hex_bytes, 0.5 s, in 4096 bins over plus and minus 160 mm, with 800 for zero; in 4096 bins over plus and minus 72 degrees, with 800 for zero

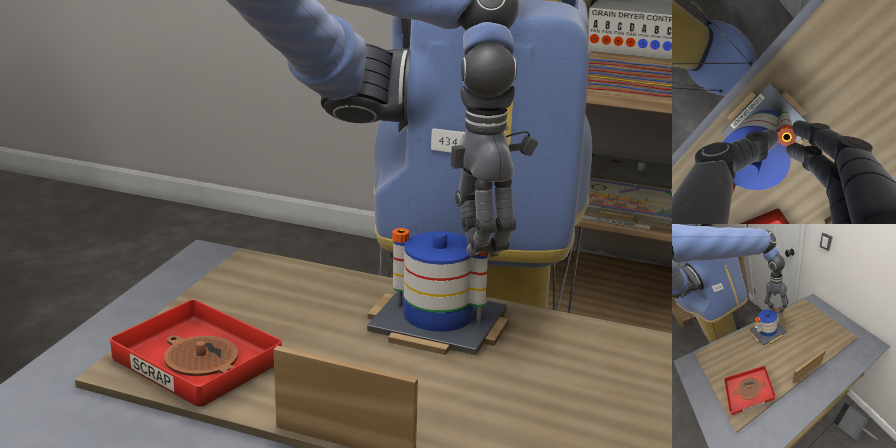R 211 704 1509, -1 100 0, 29 0 -96, 12, tips 0 -18 176, 15 20 178, -15 14 176. Base. Camera 874, 0 41 91, 100 1 0

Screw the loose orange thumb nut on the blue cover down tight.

7FE8037E280580173BDFF8007178508008D583E800865816800800800
